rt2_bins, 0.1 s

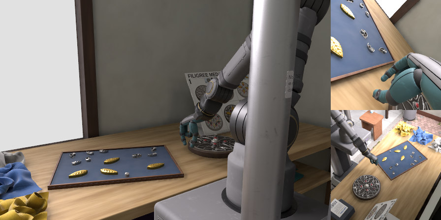R 418 -106 70, 2 0 -100, 100 9 2, 11, tips 13 23 104, 13 56 105, 6 37 62. Base. Camera -282 471 373, 80 -56 -21, -57 -82 0

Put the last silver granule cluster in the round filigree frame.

0 129 142 128 127 128 143 220 128 128 128 128 128 128 128 128 128 128 128 128
